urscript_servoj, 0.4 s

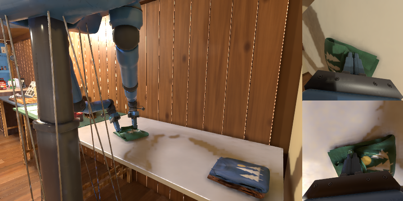R joints -29 46 24 -5 -78 -120, 563 35 40, -8 -14 -99, -48 -86 16, 4. L joints 1 10 78 32 -102 -27, 442 110 41, -23 -52 -82, 40 72 -57, 6. Torso joints 762. Base. Camera -557 -627 482, 89 41 -17, 42 -91 0
servoj([-0.5136, 0.8072, 0.4227, -0.0847, -1.3696, -2.0942]) # right
rq_move(243) # right
servoj([0.0254, 0.1686, 1.3612, 0.5562, -1.7828, -0.4702]) # left
rq_move(238) # left
set_torso([0.762])
set_base([0.000, 0.000, 0.0000])

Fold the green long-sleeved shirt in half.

servoj([-0.5125, 0.7907, 0.4612, -0.0666, -1.3569, -2.0997]) # right
rq_move(202) # right
servoj([0.0284, 0.1716, 1.3749, 0.5230, -1.7899, -0.4760]) # left
rq_move(227) # left
set_base([0.000, 0.000, -0.0002])
